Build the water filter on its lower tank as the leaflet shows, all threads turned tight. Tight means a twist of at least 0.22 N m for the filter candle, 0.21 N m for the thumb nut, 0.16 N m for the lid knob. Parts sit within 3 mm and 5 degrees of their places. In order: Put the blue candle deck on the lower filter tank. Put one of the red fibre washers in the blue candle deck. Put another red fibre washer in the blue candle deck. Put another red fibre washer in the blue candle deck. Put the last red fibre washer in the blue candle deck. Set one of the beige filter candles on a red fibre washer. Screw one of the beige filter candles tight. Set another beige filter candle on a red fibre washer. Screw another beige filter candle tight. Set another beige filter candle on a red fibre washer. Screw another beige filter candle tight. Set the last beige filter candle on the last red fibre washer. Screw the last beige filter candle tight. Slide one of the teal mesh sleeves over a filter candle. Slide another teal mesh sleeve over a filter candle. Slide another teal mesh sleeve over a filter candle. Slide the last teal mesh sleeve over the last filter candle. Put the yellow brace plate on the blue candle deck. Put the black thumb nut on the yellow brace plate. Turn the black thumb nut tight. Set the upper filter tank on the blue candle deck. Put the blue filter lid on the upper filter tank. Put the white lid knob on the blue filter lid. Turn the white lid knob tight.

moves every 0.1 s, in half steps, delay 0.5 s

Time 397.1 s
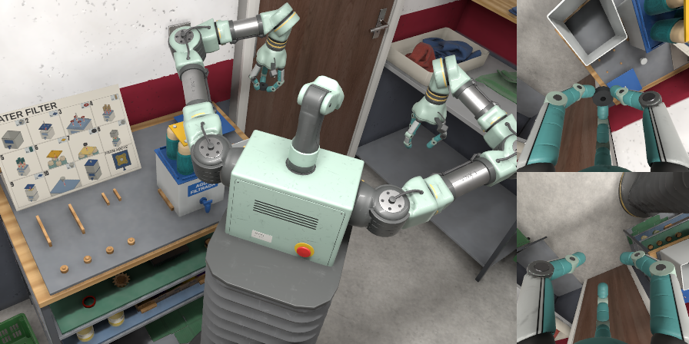C542 R645723543500600500408500539059t500462646i532518646m467519646e679685487 L529719590488599508415494447026t500520647i519489646m482490646e469679566

B500500577
B500500580
B500500582
B500500582
B500500582
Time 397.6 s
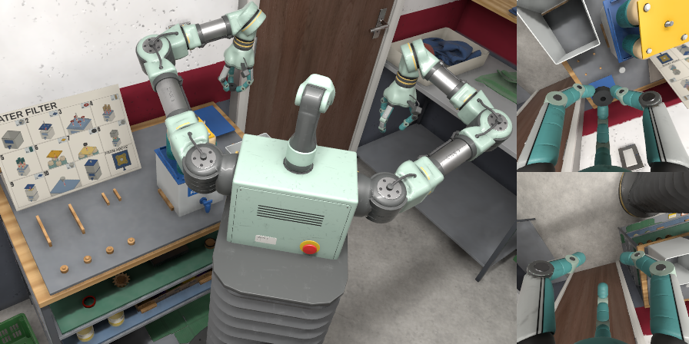C542 R627723560500600500402500522059t500462646i532518646m467519646e670685514 L504719586487599506426494432026t500520647i519489646m482490646e448679550

B500500580
B500500576
B500500571
B500500566
B500500559
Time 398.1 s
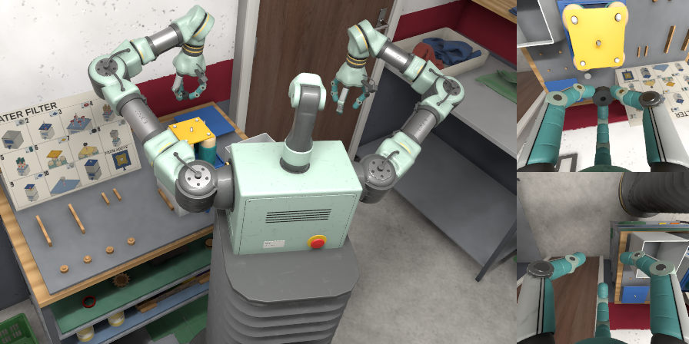C542 R594723580500600500400500493059t500462646i532518646m467519646e648685548 L469719569486599502449494414026t500520647i519489646m482490646e426679518

B500500551
B500500542
B500500533
B500500523
B500500513
